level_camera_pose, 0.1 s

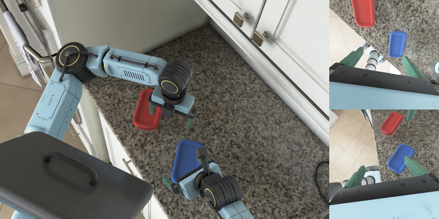R 93 961 377, -36 74 56, 84 1 54, 110. L 55 927 533, 0 100 0, 92 0 -40, 110. Camera 1198, 3 85 52, 100 -4 0
R523740344464574556584501554110 L514732383500600500592500460110

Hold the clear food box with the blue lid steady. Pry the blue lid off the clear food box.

R523740344470570565591500541110 L518731383500600500593500464110
